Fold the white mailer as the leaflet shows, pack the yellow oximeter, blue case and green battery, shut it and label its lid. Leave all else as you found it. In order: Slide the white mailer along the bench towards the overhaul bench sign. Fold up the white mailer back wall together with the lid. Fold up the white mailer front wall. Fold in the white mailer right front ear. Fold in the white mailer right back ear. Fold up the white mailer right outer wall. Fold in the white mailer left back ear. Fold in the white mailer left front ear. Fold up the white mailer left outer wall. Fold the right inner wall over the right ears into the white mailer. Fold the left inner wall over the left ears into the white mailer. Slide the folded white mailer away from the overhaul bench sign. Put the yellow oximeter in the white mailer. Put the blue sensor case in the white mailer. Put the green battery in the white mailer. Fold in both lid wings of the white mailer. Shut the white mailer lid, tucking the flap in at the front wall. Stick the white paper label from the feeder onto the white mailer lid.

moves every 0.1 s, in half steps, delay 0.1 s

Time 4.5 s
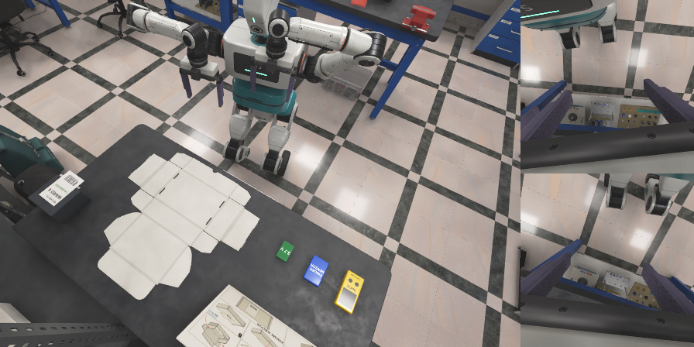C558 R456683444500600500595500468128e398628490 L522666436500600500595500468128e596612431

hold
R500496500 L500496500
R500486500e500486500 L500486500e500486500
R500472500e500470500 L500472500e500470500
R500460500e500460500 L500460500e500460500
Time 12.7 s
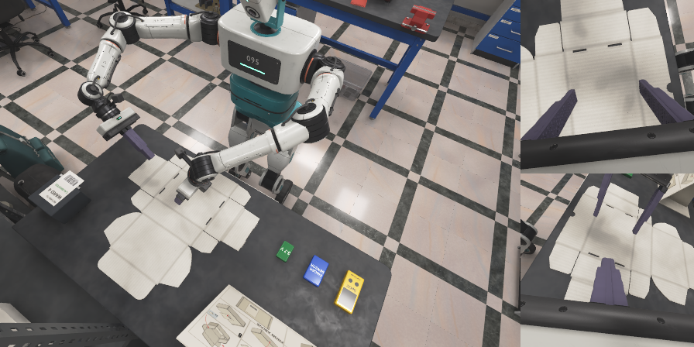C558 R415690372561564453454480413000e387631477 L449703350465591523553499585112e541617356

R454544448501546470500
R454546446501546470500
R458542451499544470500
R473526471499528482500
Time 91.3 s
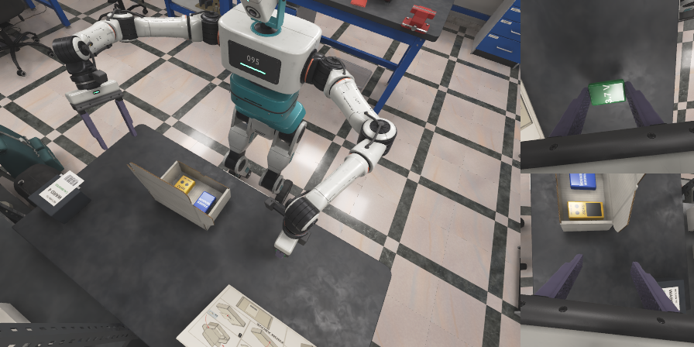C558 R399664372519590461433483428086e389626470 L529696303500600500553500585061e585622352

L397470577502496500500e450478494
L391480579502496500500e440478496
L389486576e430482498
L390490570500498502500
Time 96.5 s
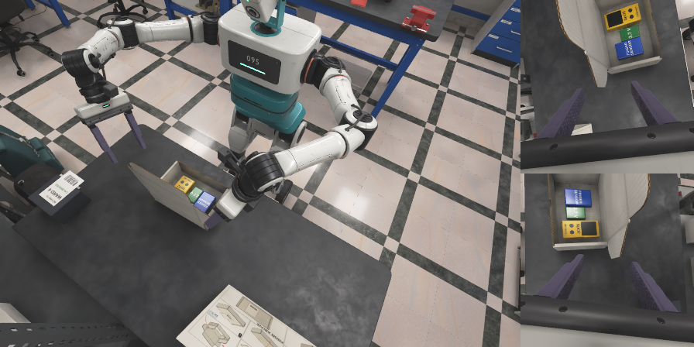C558 R409664359520590461433483427083e393625458 L483663312460592506553517583083e569617351

R511554474500492502500 L478554505500496500500
R511556472500494502500 L476558505500496502500
R509542480500496500460 L482544505500496502460
R504520490500498500460 L492520502500498500460
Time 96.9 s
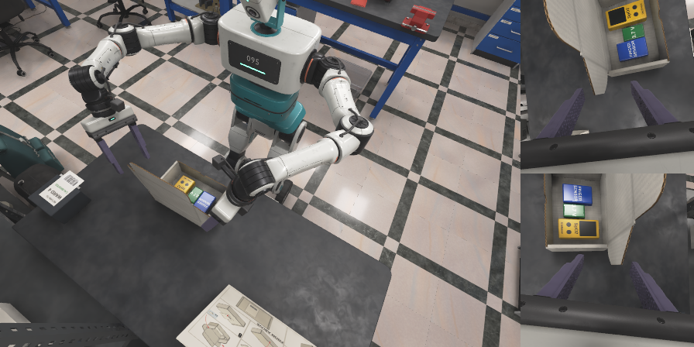C558 R411675354521590462437483424083e395630453 L478675314460591505550517585083e568623350

R500504498500500500460 L500504500500498500460
L502500500500500500460
R500498500500500500460 L502500500500500500460
R500500500500500500460 L500500500500500500460
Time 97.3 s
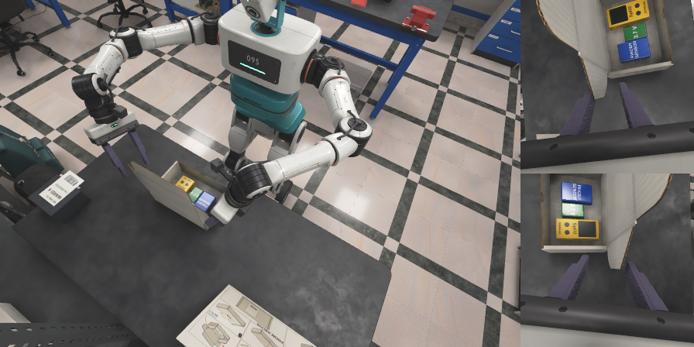C558 R412676354522590462438483424045e395630453 L477676314460591505550517585043e568623350

R500500500500500500460 L500500500500500500460
R500500500500500500470 L500498500500500500460
hold
hold
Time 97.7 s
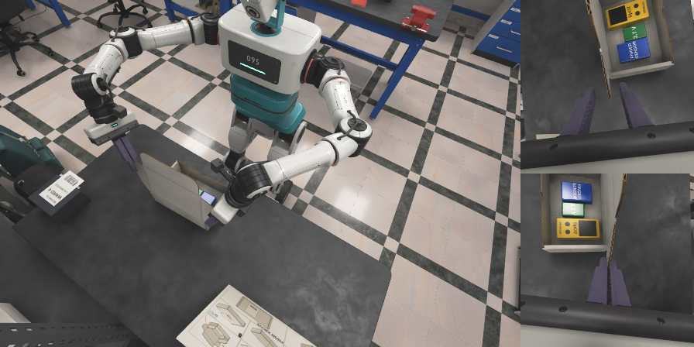C558 R411677354522590463438483424002e395630452 L477676314460591505550517585043e568623350

L500500500500500500463
hold
hold
hold
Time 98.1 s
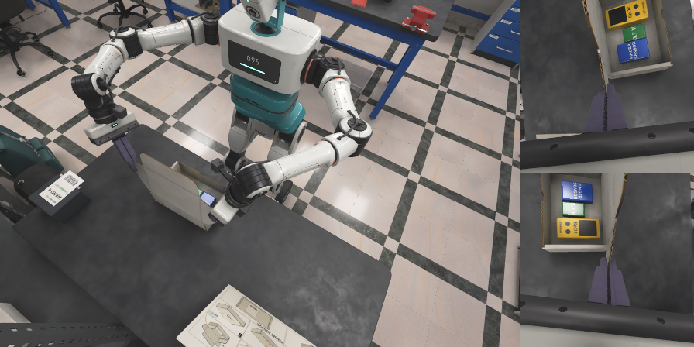C558 R411677354521590463438483424002e395630452 L477676314460591505550517585002e568623350

R504500504498510500500 L502502504500488502500
R510502510496528496500 L506502512502468506500
R518502515494544494500 L509504522502450508500e562490506
R521502517492556492500 L509504530504436512500e566482510
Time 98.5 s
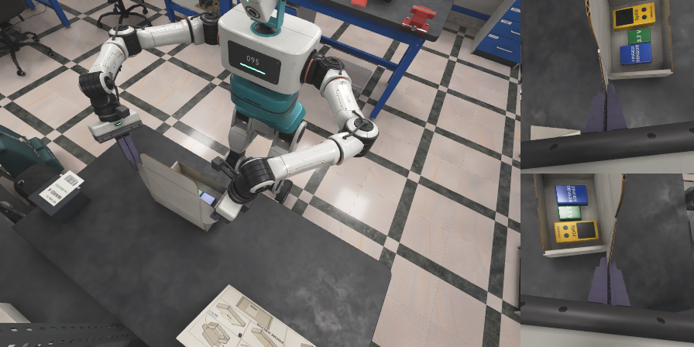C558 R413677355517589458427483434002e393631456 L478676316457590499534518592002e572623350

R525504517492562492500 L505506534506430512500
R526504513492564490500 L499508534506430512500
R528506509492564490500 L495508536508428514500
R530506505492566488500 L491508536508426514500
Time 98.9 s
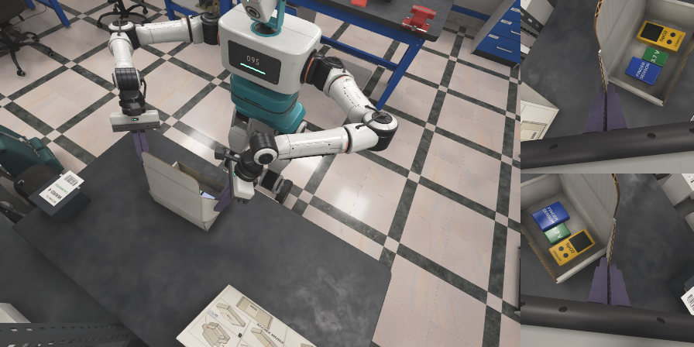C558 R419678358498584446403486482002e390631463 L479678323454585474474515595002e584618352

R530506503492566488500 L487508534508426514500
R530504499492566488500e520490453 L481508531507426516500
R528504493492566488500 L477508527507428516500
R526502491490564488500 L475506523507430516500
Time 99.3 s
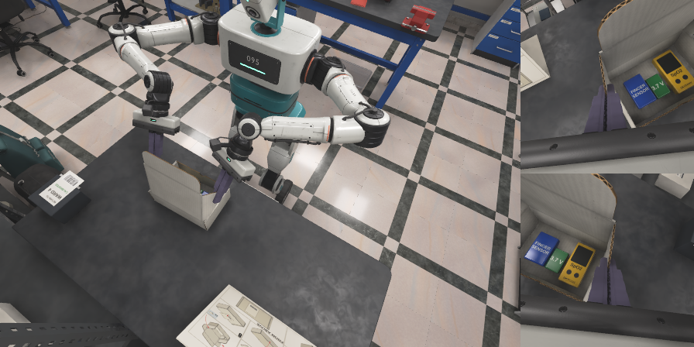C558 R426679358478582447405496532002e394629453 L475679330465582454425505566002e573615352

R522506495486550494500 L481510521499444518500
R514514504478526505500 L495518520485472518500
R510524514470506515500 L505526518471492519500e492516496
R509530516465500521500 L509532516465500521500
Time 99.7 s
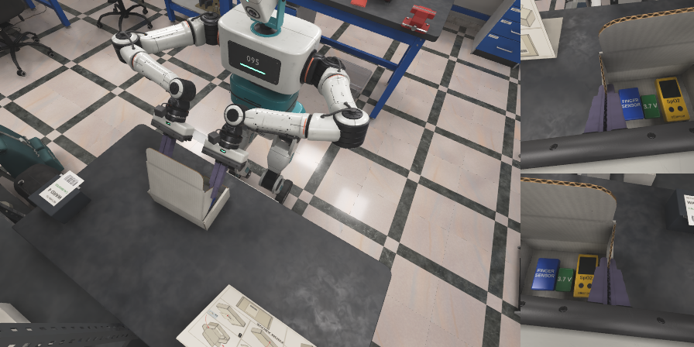C558 R429682359464571439415502553002e397633449 L474682334467571437411498545002e564617351

R508528514467500521500 L510532514467502519500
R506524510475498517500 L508528510474504513500
R504518506481494515500e502494496 L506524506478504509500
R502514506488494512500e506458486 L504520506484504505516
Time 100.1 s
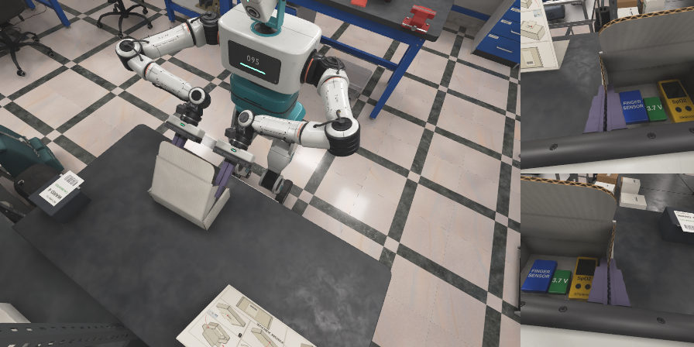C558 R431688362457550425414502551002e396639450 L475687336458550424412499547002e562625350

R500506502496498506500e502460488 L502512504494504502500
hold
hold
hold
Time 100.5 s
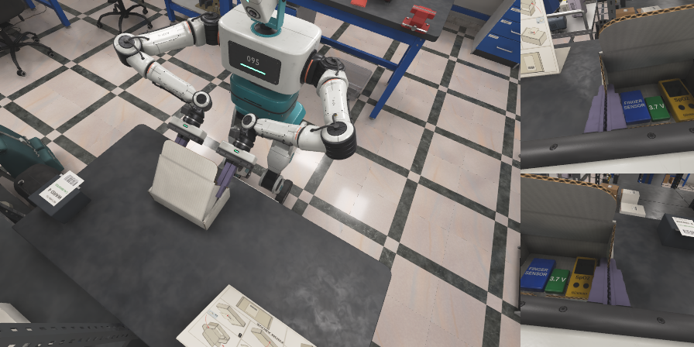C558 R431689363456547423413501550002e397634448 L476688337457547423413500549012e561626350

hold
R498498500498500502500
hold
L510490514506498496500
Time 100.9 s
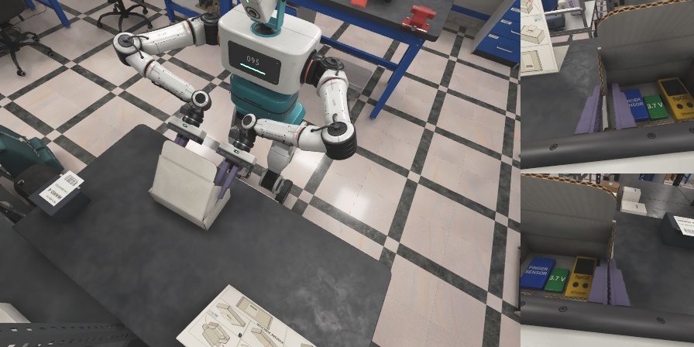C558 R431689362457548423413501549002e397634449 L476689337457547423413500549018e562626350

R500500498 L529468547520498489500e518458503
L552454548531500483500e556436506
L576450506535504477500
L573450474527518475540
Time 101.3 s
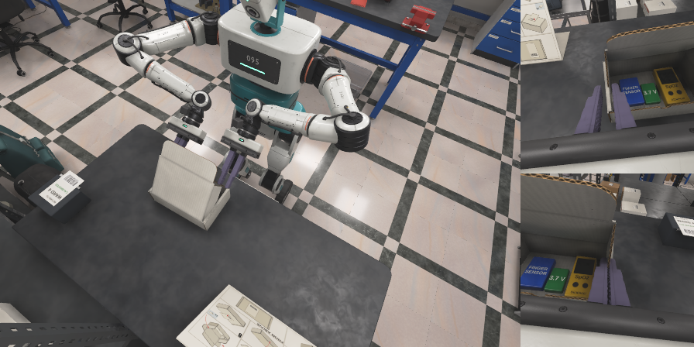C558 R431689362457548423413501549002e397634448 L486680343463566434413501549018e574615352

L539450469511540476540
R500498500 L507452476499556476540
L489458484491562476540
L480460487487564478523
